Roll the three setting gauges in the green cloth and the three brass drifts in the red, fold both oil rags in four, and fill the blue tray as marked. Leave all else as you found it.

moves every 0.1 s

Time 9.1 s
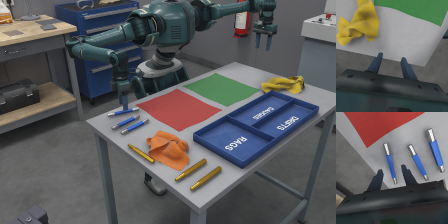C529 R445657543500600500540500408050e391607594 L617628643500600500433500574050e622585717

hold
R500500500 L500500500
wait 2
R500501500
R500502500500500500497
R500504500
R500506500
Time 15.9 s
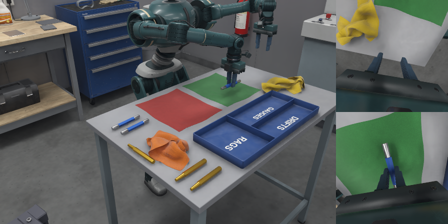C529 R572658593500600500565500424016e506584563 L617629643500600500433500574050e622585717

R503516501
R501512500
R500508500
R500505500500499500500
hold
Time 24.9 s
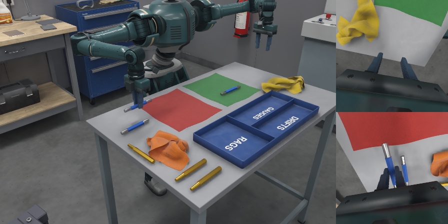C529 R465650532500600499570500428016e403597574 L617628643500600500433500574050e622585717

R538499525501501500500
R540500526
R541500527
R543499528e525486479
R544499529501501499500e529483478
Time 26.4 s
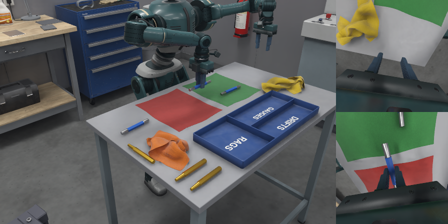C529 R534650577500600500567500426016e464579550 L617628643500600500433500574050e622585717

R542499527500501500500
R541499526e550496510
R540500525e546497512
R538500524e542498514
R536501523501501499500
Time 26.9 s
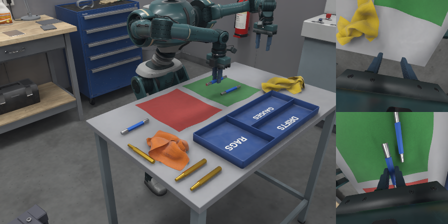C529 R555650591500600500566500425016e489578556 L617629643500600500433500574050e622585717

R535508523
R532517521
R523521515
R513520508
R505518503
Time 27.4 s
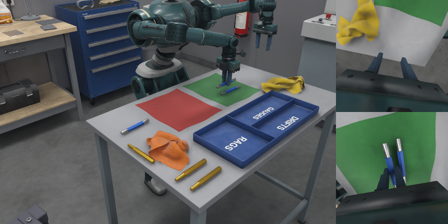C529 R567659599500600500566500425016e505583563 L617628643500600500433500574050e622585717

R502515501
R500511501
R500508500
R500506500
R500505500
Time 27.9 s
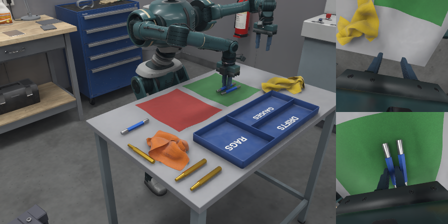C529 R567664599500600500566500425016e506586563 L617628643500600500433500574050e622585717

R500503500
hold
R500500500
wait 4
R500500500500500500510
R500500500500500500504
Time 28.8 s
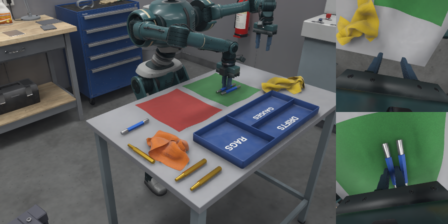C529 R567665599500600500566500425017e506587563 L617628643500600500433500574050e622585717

hold
hold
hold
hold
R500497500
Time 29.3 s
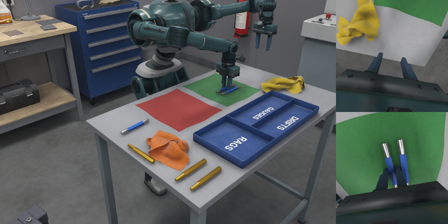C529 R567665599500600500566500425020e506587563 L617628643500600500433500574050e622585717

R500493500
R500486500
R499481499500500500503
R494476495
R488474490500500500505
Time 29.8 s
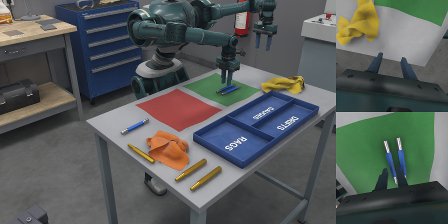C529 R566655598500600500566500425026e504583562 L617628643500600500433500574050e622585717

R479478483
R472484478
R467491475e463490485
R467497474500499501503
R466500473
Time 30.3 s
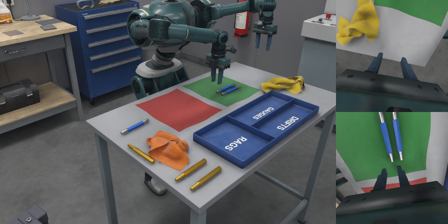C529 R551650586500600500567500425029e487578555 L617628643500600500433500574050e622585717

R464501472
R462500470499499500500
R461500469
R460500468
R459500468500499500504
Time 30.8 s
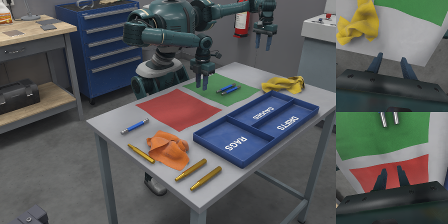C529 R531650570500600500567500426029e463580550 L617628643500600500433500574050e622585717

R458500467e449505503
R457500467500499501505e451505506
R457500466e453507509
R457500466e454508512
R458500466
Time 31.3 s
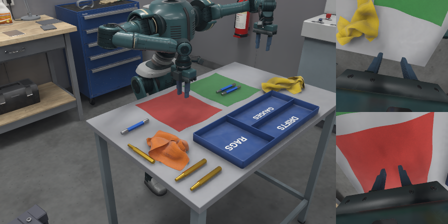C529 R508650552500600500568500427034e437583553 L617629643500600500433500574050e622585717

R458500466499499500500
R458500466
R459500467499499500504
R460500468
R461501469500499501505
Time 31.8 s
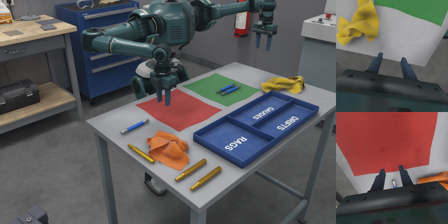C529 R487650535500600500569500428039e419589561 L617628643500600500433500574050e622585717

R462501470
R464500471
R466500473499499500500
R468502474
R468509474
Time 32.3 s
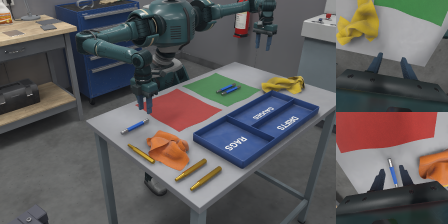C529 R469651521500600500571500429039e411593566 L617628643500600500433500574050e622585717

R469517475
R478522482
R488523490
R496520497
R499517500
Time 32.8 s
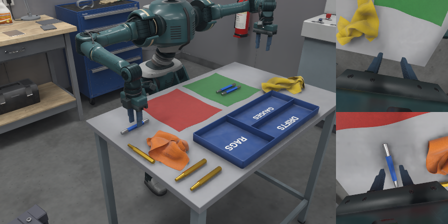C529 R461661514500600500571500429039e410594567 L617628643500600500433500574050e622585717

R500512500
R500509500
R500506500
R500504500
hold
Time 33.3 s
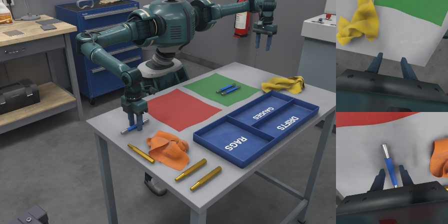C529 R461665514500600500571500429039e410595567 L617628643500600500433500574050e622585717

hold
hold
R500500500500500500461
hold
hold
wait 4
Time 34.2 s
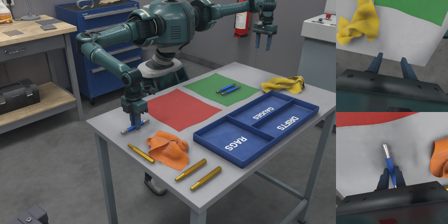C529 R461665514500600500571500429017e410595567 L617628643500600500433500574050e622585717

hold
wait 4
R500497500
R500493500
R501486500
R502480502
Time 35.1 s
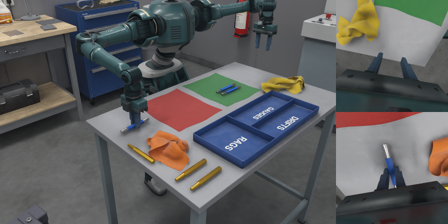C529 R461663514500600500571500429016e410594567 L617628643500600500433500574050e622585717

R506474505
R511473510
R520477517
R527483524
R531490528
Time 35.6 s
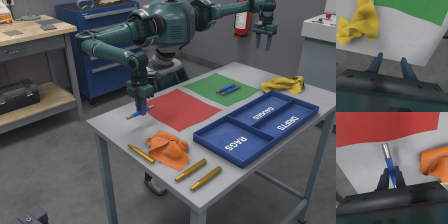C529 R468651521500600499570500429016e410594567 L617628643500600500433500574050e622585717

R532496528501501500500e509492493 Le499500500
R533500530
R535498530
R536500533
R537500533500501499500
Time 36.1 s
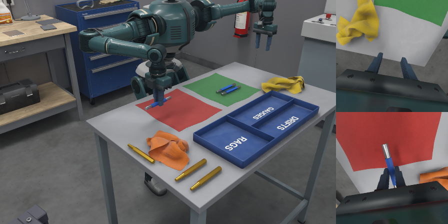C529 R486650537499600500570500428016e416590562 L617628643500600500433500574050e622585717

R538500534
R540499535501501500500
R540499536501501500500e534487483
R541499536e538485484
R540499536500501500500
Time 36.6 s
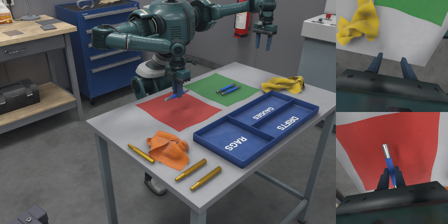C529 R506650555500600500568500427016e433584554 L617629643500600500433500574050e622585717

R541499536
R541500537501501500500
R541500536
R540499535500501499500e551491496
R539499535500501499500e552491500
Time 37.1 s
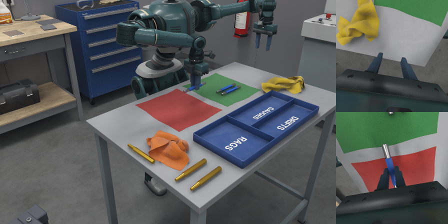C529 R527650574500600500567500426016e459579550 L617628643500600500433500574050e622585717

R538499534e551494503
R537500533501501500500e549497506
R536500532e547498509
R535500531e544499511
R533499529500501499500e542499514
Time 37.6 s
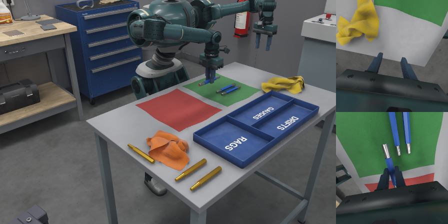C529 R546650591500600500566501425016e485577554 L617629643500600500433500574050e622585717

R531501527
R530509526
R528518525
R520521518
R510520509
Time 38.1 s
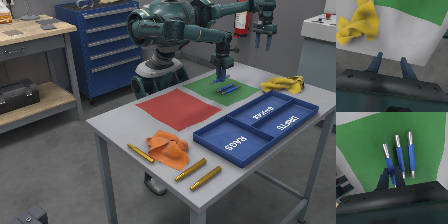C529 R561656604500600500566500425016e503581562 L617629643500600500433500574050e622585717

R503517503
R501514501
R501511501
R500509500
R500506500
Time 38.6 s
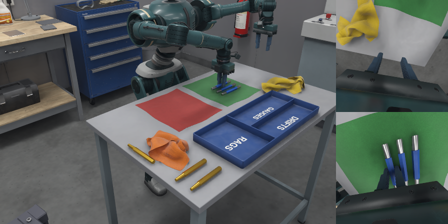C529 R562663605500600500566500425016e505585563 L617628643500600500433500574050e622585717

R500504500
R500502500
R500501500
hold
hold
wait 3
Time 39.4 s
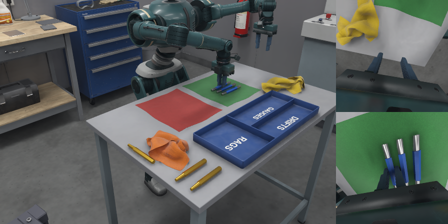C529 R562665605500600500566500425016e505586563 L617628643500600500433500574050e622585717

R500500500500500500510
R500500500500500500504
hold
hold
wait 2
R499497499
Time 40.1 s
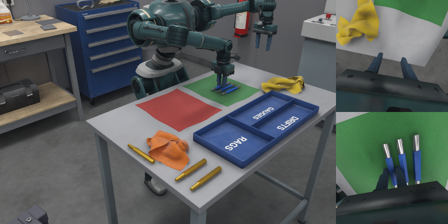C529 R562665605500600500566500425020e505586563 L617628643500600500433500574050e622585717

R499493499500500501500
R499489499
R500488500
R500490500
R501492499500500500513
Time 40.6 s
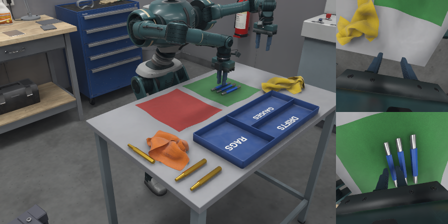C529 R562660605500600500566500425021e505584562 L617628643500600500433500574050e622585717

R502495498
R503497497500500500521
R504499496
R505499495500500500519
R505500495
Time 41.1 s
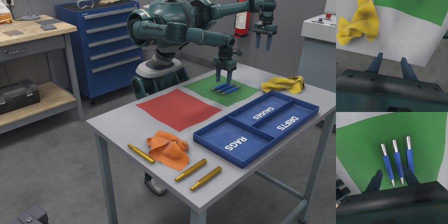C529 R564658603500600500566500425060e504583563 L617628643500600500433500574050e622585717

R505500495500500500520
R504500495
R504500495500500500519
R505500494
R505501494500500500512
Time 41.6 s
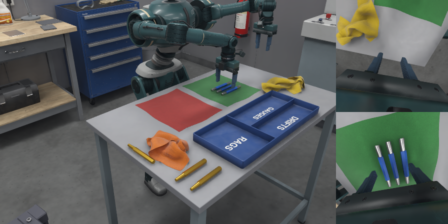C529 R566658600500600500566501424092e505584563 L617628643500600500433500574050e622585717

R504501496
R503501497
R501501498
R500502499
R500505500
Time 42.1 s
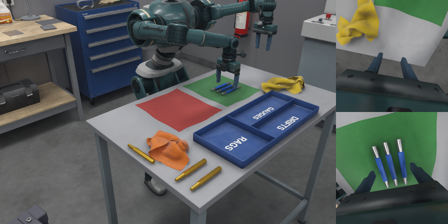C529 R567659599500600500566501425096e505585563 L617628643500600500433500574050e622585717

R500507500
R500508500
R500509500
R500509501
R500508500
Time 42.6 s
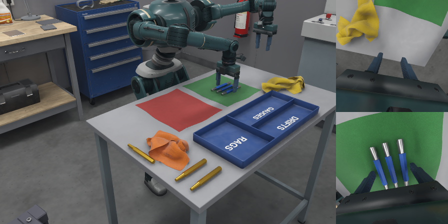C529 R567664599499600500566501425096e506587563 L617628643500600500433500574050e622585717

R500506500
R500504500
hold
hold
hold
R500502500500499500496
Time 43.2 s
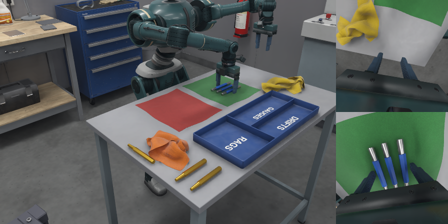C529 R567665599500600500566500424096e506588563 L617628643500600500433500574050e622585717

R500502500500499500491
hold
R499501501
R499501502501500500495
hold
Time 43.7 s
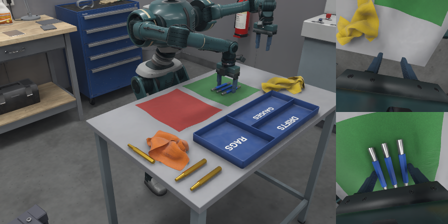C529 R567665599501600499566499425082e506588563 L617628643500600500433500574050e622585717

hold
hold
R499501501500500501496
hold
R499501501501500501497
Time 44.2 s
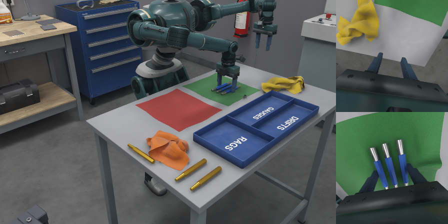C529 R567665599500600499566499425078e506587563 L617628643500600500433500574050e622585717

hold
R499501500501500500497
R499501501
R499500501500500501496
hold
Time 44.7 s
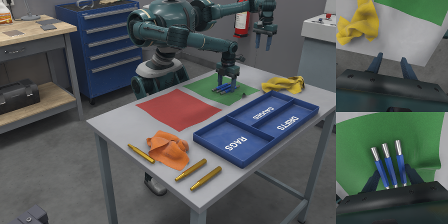C529 R567665599500600500566500425069e506588563 L617628643500600500433500574050e622585717

hold
hold
R499500500500500500495
R499500501
hold
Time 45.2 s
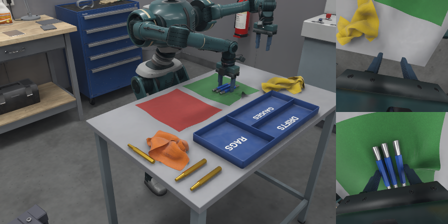C529 R567665599500600500566500425064e506587563 L617628643500600500433500574050e622585717

hold
R500500500501500500495
Re501497501
hold
hold
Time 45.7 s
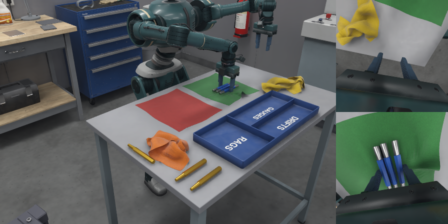C529 R567665599500600500566500425059e506587563 L617628643500600500433500574050e622585717

hold
R499500501500500500495
hold
hold
hold
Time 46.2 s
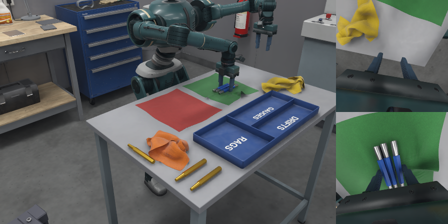C529 R566665600500600500566500425054e506586563 L617628643500600500433500574050e622585717

R500500500500500500496
hold
hold
hold
hold
hold
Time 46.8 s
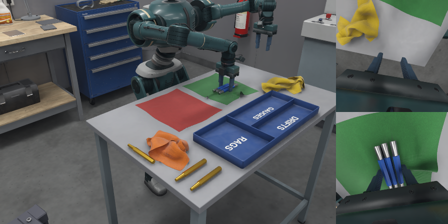C529 R566665600500600500566500425052e506586563 L617628643500600500433500574050e622585717

R500500500500500500508
hold
hold
hold
hold
hold
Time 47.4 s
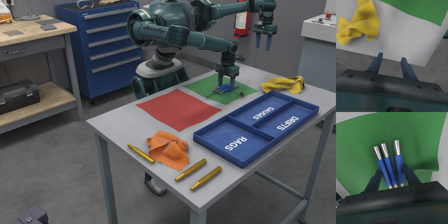C529 R566665600500600500566500425060e506586563 L617628643500600500433500574050e622585717

R500497500 L499502499
R500494500 L498504497500500500497
R500490500 L496509493
R500487500 L494513489500500500495
R500485500 L491517484
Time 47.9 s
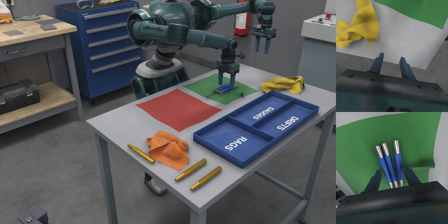C529 R566660600500600500566500425060e506585563 L615633639500600500433500574044e622585714

R499487498500499500495 L488519480
R496490492 L486520477
R494493485500499500491 L484521474500500500496
R491495478500499500500 L483522471
R490497474500499500496 L482521469
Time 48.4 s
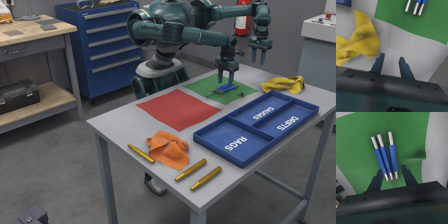C529 R563656593500600500567500426047e501582560 L608644626500600500433500574040e623588701

R491499473 L483519468
R493501473500499500497 L485517467
R494502471 L486516466
R495503469500500500497 L487515464500500500497
R496504470 L488515465500500500497
